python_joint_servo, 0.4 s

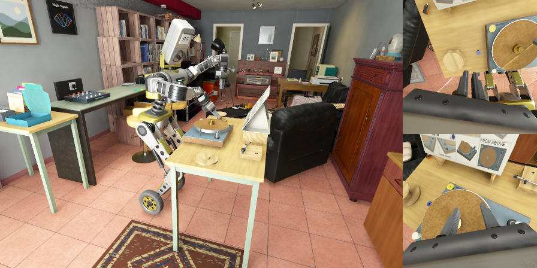R joints 91 35 -103 132 -136 60 67, 385 1 159, 48 46 -75, 70 -72 1, 46. L joints 141 67 -117 125 -64 97 37, 320 269 298, 0 1 -100, -31 -95 -1, 9. Torso joints 293. Base. Camera 837 -1321 581, -36 85 -37, 92 40 2
right.servo_j([1.586, 0.613, -1.795, 2.311, -2.378, 1.040, 1.173])
right.gripper.move(0.046)
left.servo_j([2.456, 1.174, -2.035, 2.179, -1.109, 1.696, 0.643])
left.gripper.move(0.009)
torso.move(0.293)
base.move(0.000, 0.000, 0.000)

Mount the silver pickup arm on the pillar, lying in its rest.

right.servo_j([1.562, 0.604, -1.773, 2.243, -2.417, 1.208, 1.361])
left.servo_j([2.458, 1.173, -2.034, 2.177, -1.107, 1.698, 0.643])
